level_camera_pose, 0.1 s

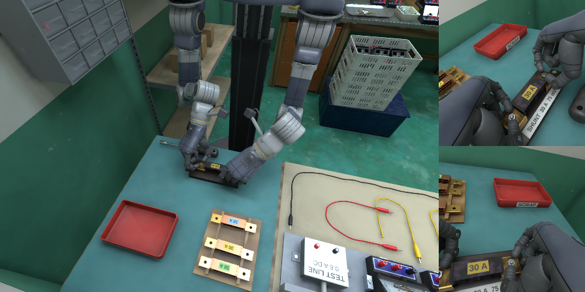R -64 597 417, 25 93 -27, -73 0 -68, 5, tips 18 33 106, 18 62 108, 7 44 70, -10 41 61, -22 40 55. L 31 596 392, -25 93 27, 73 0 68, 5, tips 18 -33 107, 18 -61 108, 7 -44 72, -10 -40 64, -22 -40 56. Base. Camera 633, 0 77 64, 100 0 0
R484649354525593473427500432005t500500500i500500500m500500500r500500500l500500500 L508649348475593527573500568005t500500500i500500500m500500500r500500500l500500500 B500500500

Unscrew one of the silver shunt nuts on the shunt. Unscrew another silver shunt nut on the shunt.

R484649354525593473427500432006m499500503r500500502l500500502 Li499500500l501501502
